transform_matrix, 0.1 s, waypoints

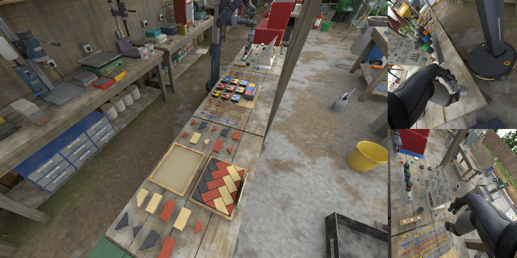R 372 -481 539, 0 1 -100, 71 71 0, 27, tips 15 26 124, 23 68 126, 7 68 125, -10 40 66, -21 39 59. L 279 402 67, 0 0 -100, 1 100 0, 24, tips 15 -26 125, 24 -65 126, 6 -64 126, -10 -40 66, -21 -39 60. Base. Camera 700 -2431 959, -33 61 -72, 91 42 -5
right matrix: -0.707 0.707 -0.003 0.372 0.707 0.707 0.007 -0.481 0.007 0.003 -1.000 0.539; gripper: 0.027; thumb: 0.015 0.026 0.124; index: 0.023 0.068 0.126; middle: 0.007 0.068 0.125; ring: -0.010 0.040 0.066; little: -0.021 0.039 0.059
left matrix: -1.000 0.008 0.003 0.279 0.008 1.000 0.003 0.402 -0.003 0.003 -1.000 0.067; gripper: 0.024; thumb: 0.015 -0.026 0.125; index: 0.024 -0.065 0.126; middle: 0.006 -0.064 0.126; ring: -0.010 -0.040 0.066; little: -0.021 -0.039 0.060
base: 0.000 0.000 0.000

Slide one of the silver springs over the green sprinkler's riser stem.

right matrix: -0.713 0.701 -0.003 0.371 0.701 0.713 0.002 -0.480 0.004 -0.001 -1.000 0.538; ring: -0.010 0.040 0.064
left matrix: -1.000 0.006 -0.003 0.279 0.006 1.000 -0.003 0.402 0.003 -0.003 -1.000 0.068; gripper: 0.008; thumb: 0.015 -0.033 0.123; index: 0.023 -0.058 0.125; middle: 0.006 -0.058 0.125; ring: -0.010 -0.041 0.065; little: -0.021 -0.040 0.059
